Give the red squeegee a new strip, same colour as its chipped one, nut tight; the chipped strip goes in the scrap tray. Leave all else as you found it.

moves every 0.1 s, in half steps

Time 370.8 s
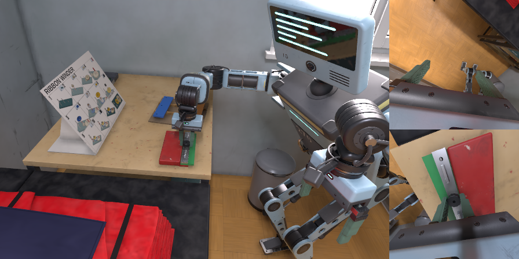C534 R499667472500600500402500520028e524624544 L569611345499600500471500596110e643575336

R500504500500604500500
R500504500500606500500e500500500
R500504500500606500500
R500504500500604500500
R500504500500604500500
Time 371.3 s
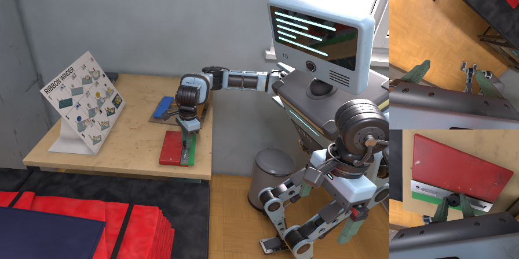C534 R499667472499600500461500592028e524625544 L569611345499600500471500596110e643575336

R500504500500606500500e500502500
R500504500500606500500
R500504500500604500500
R500504500498604499500e500504500
R500504500498606499500
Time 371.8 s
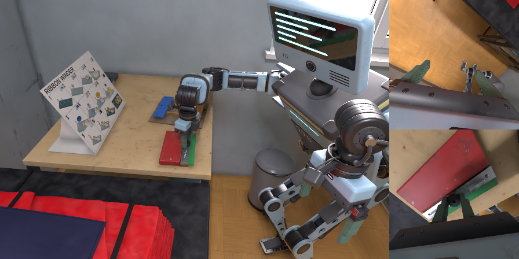C534 R499667472500600500554500584028e524626544 L569611345499600500471500596110e643575336

R500504500498606499500
R500504500498604499500e500504500
R500504500500604500500
R500504500500598500500
R500504500500564500500
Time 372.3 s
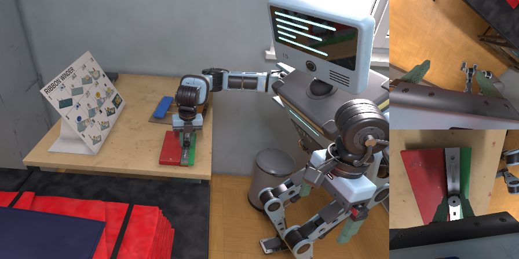C534 R499667472500600500600500508028e524627543 L569611345499600500471500596110e643575336

R500502500500524500512
hold
hold
hold
R500498500500492500500
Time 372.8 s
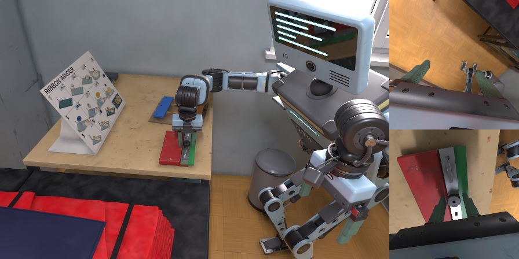C534 R499667472500600500600500504040e524627543 L569611345499600500471500596110e643575336

R500500500500456500500
R500500500500418500500e499492502
R500500500500400500500
R500498500500396500500
R500500500500394500500e501494504
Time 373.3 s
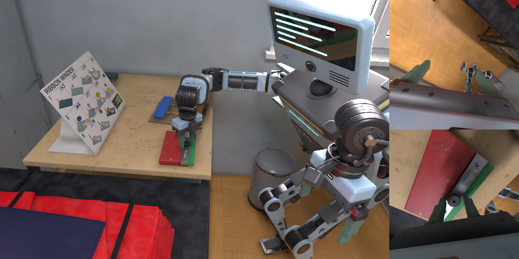C534 R499667472500600500567500574040e524626543 L569611345499600500471500596110e643575336

R500500500500396500500
R500500500500396500500
R500500500500394500500
R500500500500394500500e500496500
R500500500500396500500
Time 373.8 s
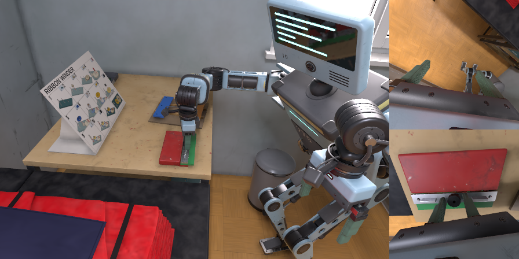C534 R499667472499600500477500597040e524625544 L569611345499600500471500596110e643575336

R500500500500396500500
R500500500500394500500e499494497
R500500500500394500500
R500500500500396500500
R500500500500396500500
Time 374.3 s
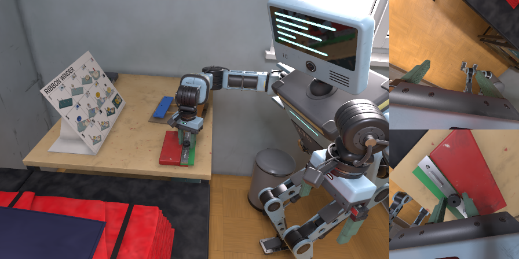C534 R499667472500600500407500536040e524625544 L569611345499600500471500596110e643575336

R500500500500396500500e499492497
R500500500500394500500
R500500500500394500500
R500500500500396500500
R500500500500396500500e500496500
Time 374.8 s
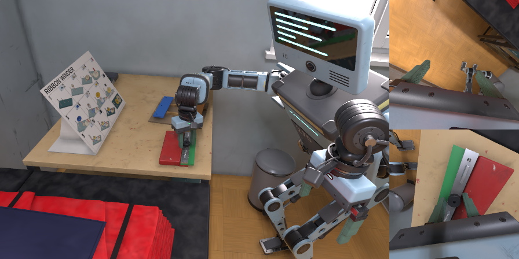C534 R499667472500600500418500443040e524624544 L569611345499600500471500596110e643575336

R500500500499396502500
R500500500499394502500
R500500500500394500500e499496497
R498500499500394500500
R500500500500396500500
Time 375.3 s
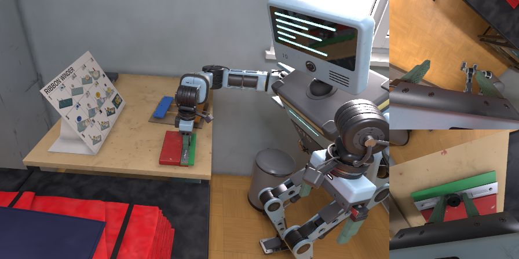C534 R498667472500600500501500400040e524624544 L569611345499600500471500596110e643575336

R500500500500396500500e500498500
R500500500500396500500
R500500500500402500500
R500500500500438500500e500494500
R500500500
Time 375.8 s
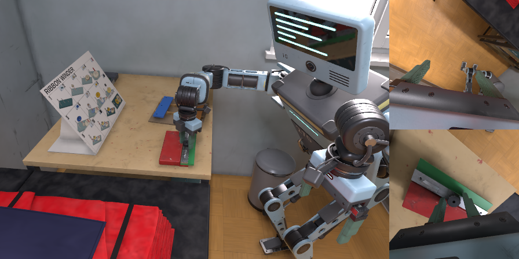C534 R499667472500600500570500428040e524623544 L569611345499600500471500596110e643575336

hold
R500500500500500500460
R500500500
hold
hold
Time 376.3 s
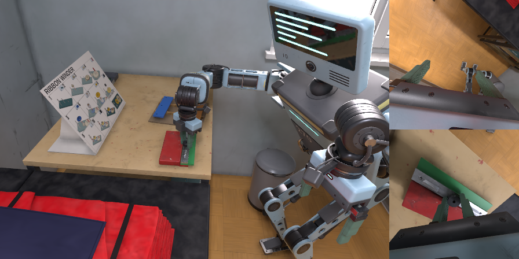C534 R499667472500600500570500428028e524623544 L569611345499600500471500596110e643575336

hold
hold
R500500500500544500500
R500500500500586500500
R500500500500604500500
R500500500500604500500e500498500
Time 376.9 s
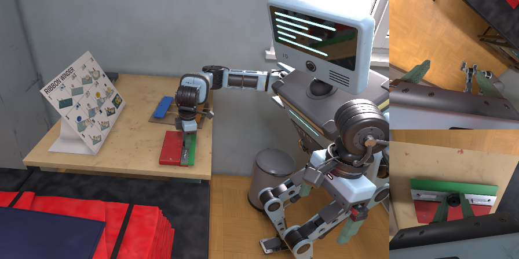C534 R498667472500600500517500401027e524624544 L569611345499600500471500596110e643575336

R500500500500604500500
R500500500500606500500
R500500500500606500500
R500500500500604500500e501498504
R500500500500604500500
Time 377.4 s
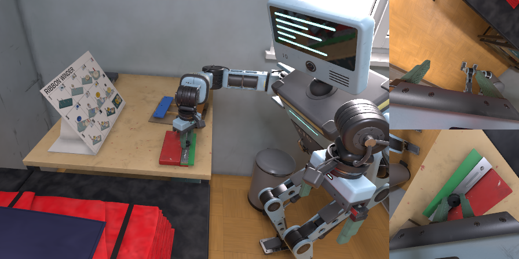C534 R499667472500600500429500430027e524624544 L569611345499600500471500596110e643575336

R500500500500606500500
R500500500500606500500
R500500500500606500500e500500500
R500500500500606500500
R500502500500604500500
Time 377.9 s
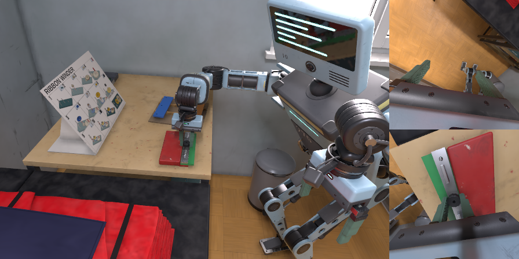C534 R499667472500600500402500520027e524624544 L569611345499600500471500596110e643575336

R500504500500604500500e500502500
R500506500500604500500
R500508500500606500500
R500510500500606500500
R500512500500604500500e500504500
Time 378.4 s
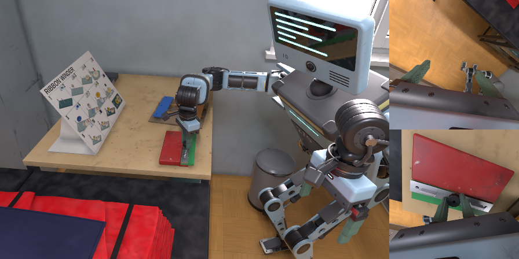C534 R499667472500600500461500592027e524626544 L569611345499600500471500596110e643575336

R500514500500604500500e501504503
R500516500500606500500e501506503
R500518500500606500500
R500520500500606500500
R500520500498604499500
